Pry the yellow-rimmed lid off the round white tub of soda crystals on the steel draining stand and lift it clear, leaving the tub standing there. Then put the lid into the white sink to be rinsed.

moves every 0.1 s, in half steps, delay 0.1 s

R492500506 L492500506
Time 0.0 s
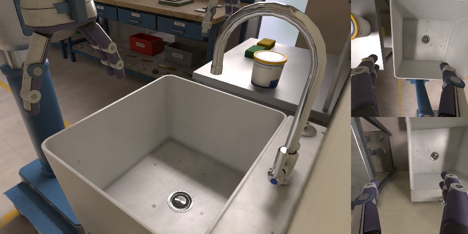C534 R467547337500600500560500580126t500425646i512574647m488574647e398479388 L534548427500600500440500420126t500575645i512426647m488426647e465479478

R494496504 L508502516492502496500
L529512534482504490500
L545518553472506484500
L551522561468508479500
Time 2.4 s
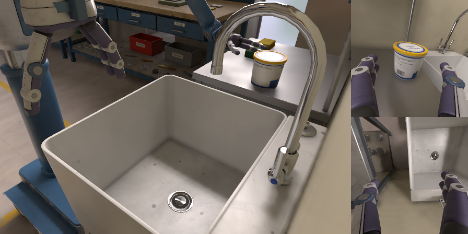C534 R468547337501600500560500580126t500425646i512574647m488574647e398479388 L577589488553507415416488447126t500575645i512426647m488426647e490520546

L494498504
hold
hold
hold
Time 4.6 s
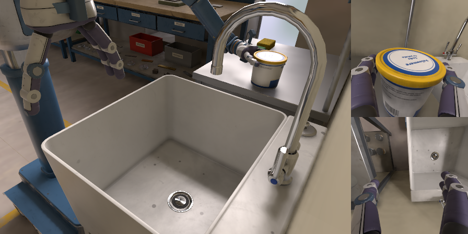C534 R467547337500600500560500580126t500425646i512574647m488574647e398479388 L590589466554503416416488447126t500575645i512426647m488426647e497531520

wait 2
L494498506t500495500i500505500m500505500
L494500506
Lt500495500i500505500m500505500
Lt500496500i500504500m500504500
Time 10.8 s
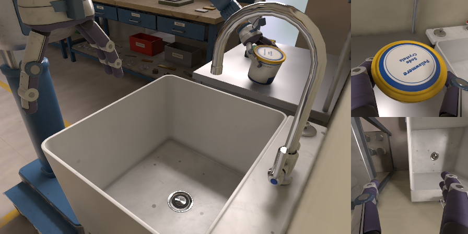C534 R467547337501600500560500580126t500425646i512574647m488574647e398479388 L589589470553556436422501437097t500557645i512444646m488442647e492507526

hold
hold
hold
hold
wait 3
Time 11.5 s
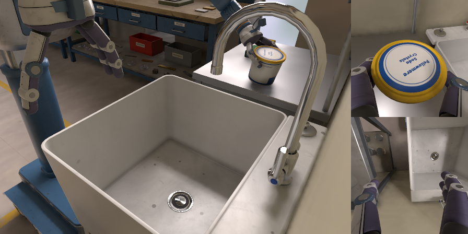C534 R467547337500600500560500580126t500425646i512574647m488574647e398479388 L590589470553556436422501437097t500557645i512444646m488442647e492507526

Lt500448491i500544496m500543495
hold
hold
hold
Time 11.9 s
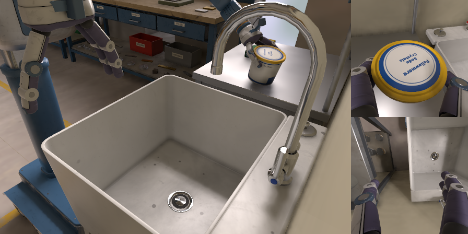C534 R467547337501600500560500580126t500425646i512574647m488574647e398479388 L589589470553556436422501437097t500557645i512444646m488442647e492507526

hold
hold
hold
hold
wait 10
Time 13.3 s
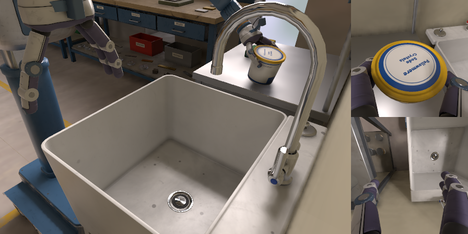C534 R467547337501600500560500580126t500425646i512574647m488574647e398479388 L589589470552556436422501437097t500557645i512444646m488442647e492507526

hold
hold
hold
hold
hold
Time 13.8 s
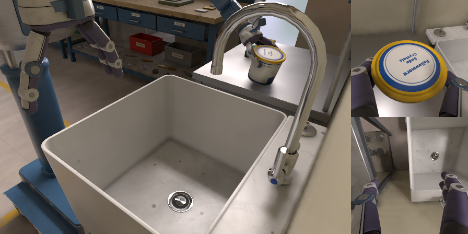C534 R467547337501600500560500580126t500425646i512574647m488574647e398479388 L589589470553556436422501437097t500557645i512444646m488442647e492507526

hold
hold
hold
hold
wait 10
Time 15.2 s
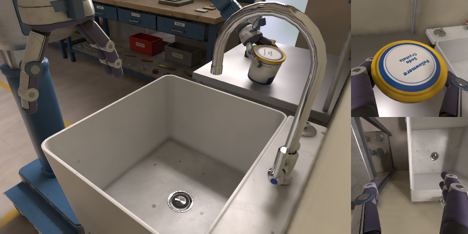C534 R467547337501600500560500580126t500425646i512574647m488574647e398479388 L589589470552556436422501437097t500557645i512444646m488442647e492507526

hold
hold
hold
hold
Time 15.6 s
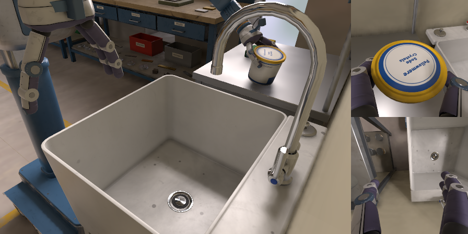C534 R467547337501600500560500580126t500425646i512574647m488574647e398479388 L589589470553556436422501437097t500557645i512444646m488442647e492507526

L498510502500500502500t500450492i500542496m500540496
L494512512488500496500t500475500i500521501m500520501
L490512522474500490500t500501500i500500501m500500501
L492508524476500490500t500502500i500498500m500498500
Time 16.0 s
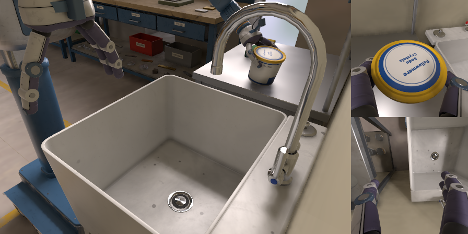C534 R467547337500600500560500580126t500425646i512574647m488574647e398479388 L589590470553553434422500437098t500557645i512443646m488442647e492508527

L494504518484500494500t500504500i500497500m500496500
L492502516490502494500t500510500i500489500m500488499
L488504520492504492500t500512500i500488500m500489500
L488508520490504490500t500508500i500492500m500494500
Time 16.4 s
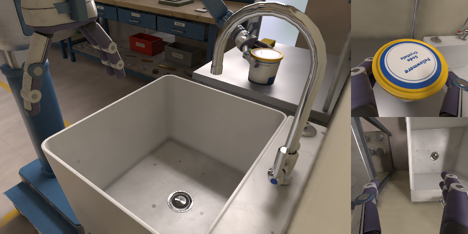C534 R467547337500600500560500580126t500425646i512574647m488574647e398479388 L588591473555540427421496438110t500564645i512438646m488437647e493513531

L490512518490504488500t500502500
L492516514490506488500t500499501
L492514512490506488500t500499501
L494508508490506490500
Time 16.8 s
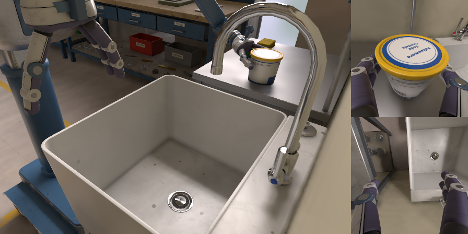C534 R467547337500600500560500580126t500425646i512574647m488574647e398479388 L587594476555530422419498442124t500571645i512430646m488430647e494519531

L496502504492504492500
L494500504496502494500
hold
L496496506
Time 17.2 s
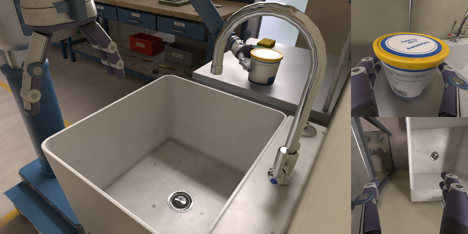C534 R467547337500600500560500580126t500425646i512574647m488574647e398479388 L587596476553522418416500445124t500571646i512430646m488430647e495524528

hold
Lt500495500i500507501m500505500
L498496502
L500496496m500504500
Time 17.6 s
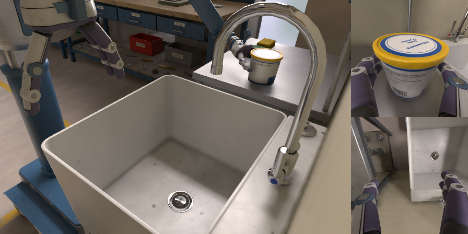C534 R467547337500600500560500580126t500425646i512574647m488574647e398479388 L587596475553522418416500445118t500568646i512433646m488433647e495524528

L502496496t500497500i500505500m500504500
L502494498i500504500m500504500
Lt500498500i500504500m500504500
L494496504t500497500i500504500m500504500
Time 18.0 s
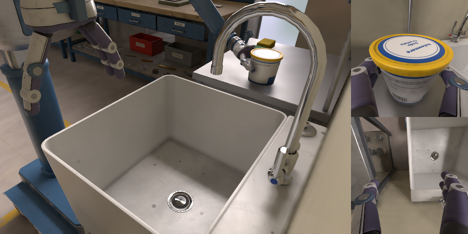C534 R467547337500600500560500580126t500425646i512574647m488574647e398479388 L588596474553522418416500445108t500564646i512440647m488438647e496525526

Lt500497500i500504500m500504500
L496496506t500496500i500505500m500504500
Lt500497500i500499500m500504500
Lt500497500m500505500
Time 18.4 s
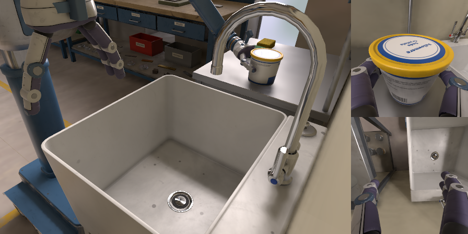C534 R467547337500600500560500580126t500425646i512574647m488574647e398479388 L588596474553522418416500445101t500561646i512443647m488442647e496525526

Lt500494501i500506501m500505501
L494494506t500477501i500521501m500519501
L492482504t500460497i500533499m500532499
R494502508 L488468502t500455494i500536497m500536497
R498506520504508502500 L474454488500502498500i500537497m500538497
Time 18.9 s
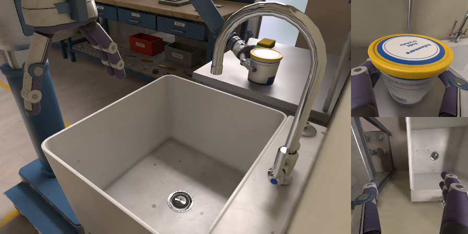C534 R468547337500600500560500580126t500425646i512574647m488574647e398479388 L588595473553522418416500445096t500557646i512444647m488444647e496524527

R503510534506516502500 L452450469500506498500
R509514546508522504500 L433458455500510500500
R513518554510524506500 L421472445500512500500
R515522556512526506500 L415486437500512500500
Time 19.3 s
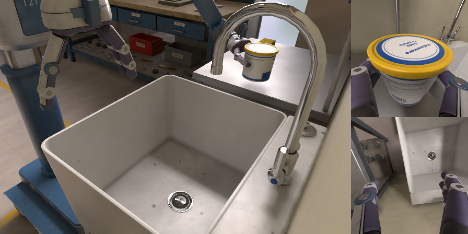C534 R471549344498600504570498572126t500425646i512574647m488574647e401481390 L577588464549522416414500450096t500557646i512444647m488444647e493514530

R515524556514528506500 L417492437500512500500
R513526558514528506500 L415494435500514500500
R509526558514526508500 L413494435500514500500
R509526558512526508500 L415496439500514500500
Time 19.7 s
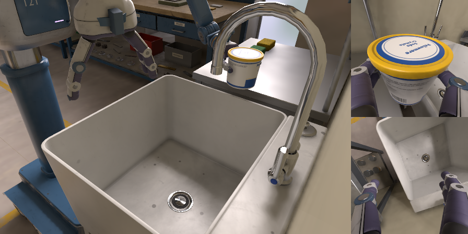C534 R478553354496599513583496556126t500425646i512574647m488574647e407485392 L560587449541522412409500458096t500557646i512444647m488444647e492507528

R507528560514528510500 L413496437500514498500
R505530562514528510500 L417496437500514498500
R505532562514526508500 L415498435500514500500
R503532564514526508500 L413498435500514500500
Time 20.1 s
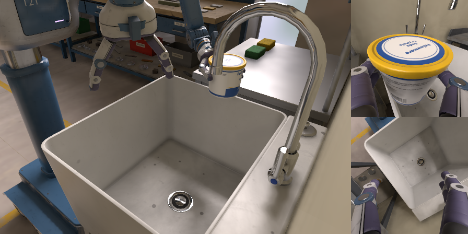C534 R484556365495598521593496538126t500425646i512574647m488574647e412491394 L542588433532522408406500467096t500557646i512444647m488444647e491503517

R499530562514528510500 L415498437500512500500
R497530564514528510500 L415498437500512500500
R499532564514526508500 L417500437500514500500
R499532564512526508500 L417500437500514500500
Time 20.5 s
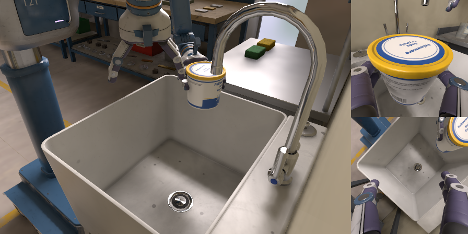C534 R490560376497595530598498518126t500425646i512574647m488574647e415495397 L524589418524522405403500476096t500557646i512444647m488444647e488499500

R499530564512526508500 L417500437500512500500
R499528560512526506500 L423498441498512500500
R501528556512526506500 L429498447498512500500
R499526548510522506500 L443496459500510500500
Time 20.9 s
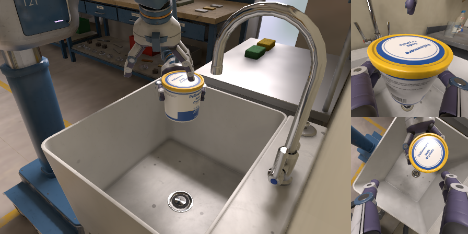C534 R496564387501593537600500498126t500425646i512574647m488574647e418497400 L508590403515522404401500484096t500557646i512444647m488444647e480498479

R495526540508516506500 L458496471500508500500
R488518528 L476496488
R480512518502504502500
L494494504
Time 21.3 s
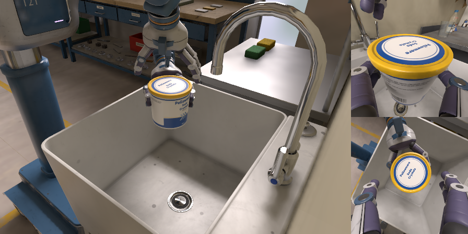C534 R500566391503592540599502488126t500425646i512574647m488574647e420501402 L501590398511522403401500489096t500557646i512444647m488444647e474498469

R472510514502500504500
hold
hold
hold
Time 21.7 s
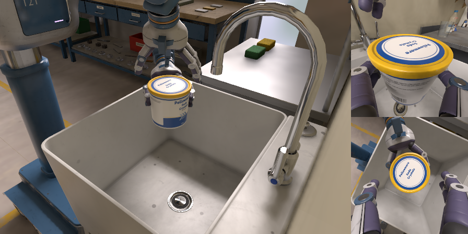C534 R500566391504592539599501488126t500425646i512574647m488574647e420500402 L501590398511522403401500489096t500557646i512444647m488444647e473498469

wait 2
L494494504
hold
L494494502
hold
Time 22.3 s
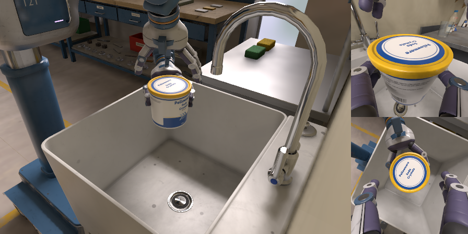C534 R500566391504592539599501488126t500425646i512574647m488574647e420500402 L501590398511522403401500489096t500557646i512444647m488444647e473498469

hold
R474530522
R474546530
R475552534502500502500
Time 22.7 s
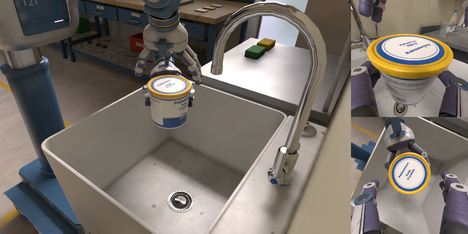C534 R500569393504592540599501488126t500425646i512574647m488574647e420500402 L501590398511522403401500489096t500557646i512444647m488444647e473498469

R479550534
R482542530
R482534524
R480522518
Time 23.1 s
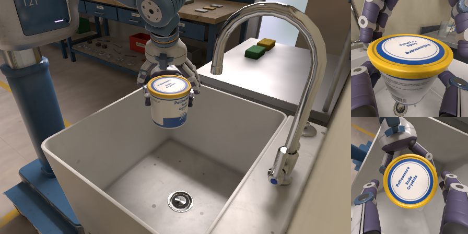C534 R500577397504592540599501488126t500425646i512574647m488574647e421501405 L501590398511522403401500489096t500557646i512444647m488444647e473498469

hold
hold
hold
hold
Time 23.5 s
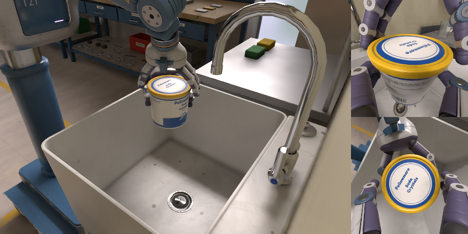C534 R500579397504592540599501488126t500425646i512574647m488574647e421501406 L501590398511522403401500489096t500557646i512444647m488444647e473498469

R480502512
R478500512
hold
hold
hold
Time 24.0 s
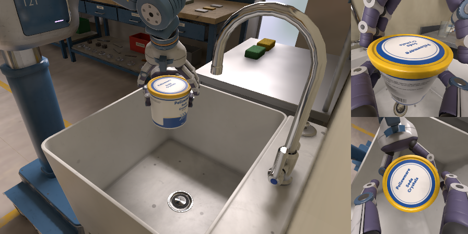C534 R500578398504592540599501487126t500425646i512574647m488574647e421501406 L501590398511522403401500489096t500557646i512444647m488444647e473498469

Rt500501500i500499500m500499500
Rt500505500i500495500m500495500 Lt500458494i500536497m500536497
Lt500459495i500535497m500535497
Rt500504500i500496500m500496500 Lt500460496i500534498m500535498
Rt500504500i500496500m500496500 Lt500461496i500533498m500534498
Ri500496500m500496500 Lt500462496
Rt500503500i500501500m500501500 Lm500533498
Rt500503500 L496494504i500532498
hold
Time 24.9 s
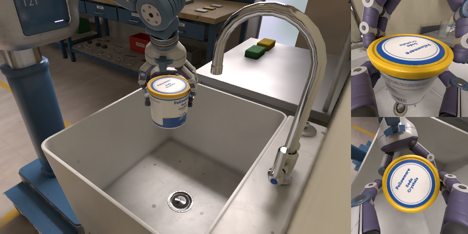C534 R500579398504592540599501487117t500434646i512568647m488568647e421501406 L501590398511522403401500489096t500557646i512444647m488444647e473498469

Rt500503500
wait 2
Rt500501500
Rt500502501i500496501m500496501
Rt500514502i500487503m500487503
Rt500529502i500476504m500476504
Rt500538499i500470503m500470503
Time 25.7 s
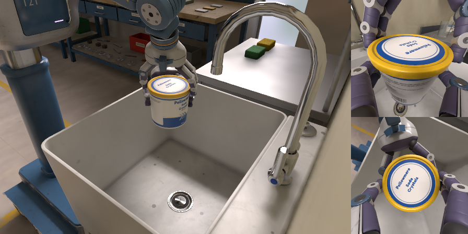C534 R500578398504592540599501487110t500439647i512566648m488565648e421501406 L501590398511522403401500489096t500557646i512444647m488444647e473498469

R480502512i500471503m500472503
R480498512506500502500i500471503m500472503 L496496502
R480494510508500502500
R480492510508500502500m500471503 L496500504
R478490510508500504500
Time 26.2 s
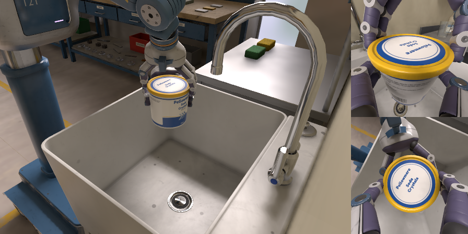C534 R500578398503591542599502488108t500440647i512565648m488565648e421501405 L501590398511522403401500489096t500557645i512444647m488444647e473498469

R476488512508500504500 L494504504
R476494512508500504500
hold
L496494502
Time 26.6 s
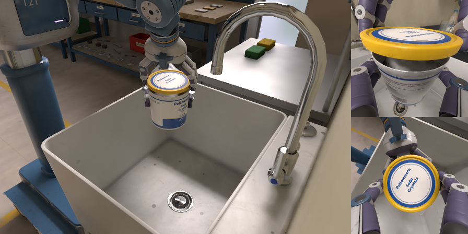C534 R500575398503589546599502488108t500439647i512565648m488565648e421502404 L500591398511522403401500489096t500557645i512444647m488444647e474499469

hold
hold
hold
Lt500462497i500531499m500531499
R474512514
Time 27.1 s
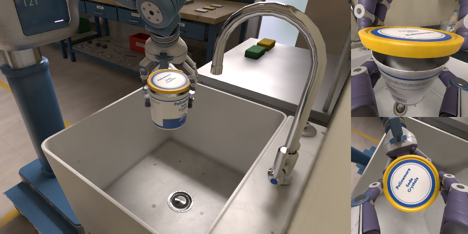C534 R500575398503589546599503488108t500439647i512565648m488565648e421502403 L501591398511522403401500489096t500557645i512444647m488444647e474499469

hold
hold
R474504512
R474486512498500502500
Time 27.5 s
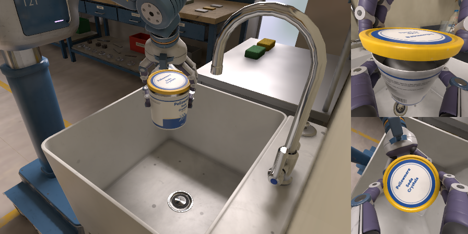C534 R500575398503589546599503488108t500439647i512565648m488565648e421502403 L501591398511522403401500489096t500557646i512444647m488444647e474499469

R476466510496500502500 L496494506
R476454508494500504500 L506494514500498500500
R474452504494500504500 L520494522500496500500
R472462504 L537494535500496498500
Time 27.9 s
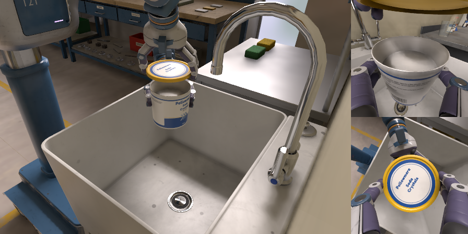C534 R500565397504591542599501488108t500439647i512565648m488565648e420498405 L502591399512522403401499488096t500557646i512444647m488444647e474499470

R474470504498500504500 L551494545500494498500
R474490508 L563492555500492500500
R474504512502500506500 L571492563500490500500
L575492565500490500500
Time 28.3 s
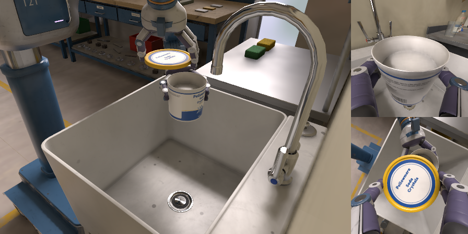C534 R500558395504592539599501488108t500439647i512565648m488565648e418494406 L515591409516522404401500483096t500557646i512444647m488444647e482499483

L575492565500490500500
L575490565500490500500
R474512512 L577490567500488498500
L575490565500488498500
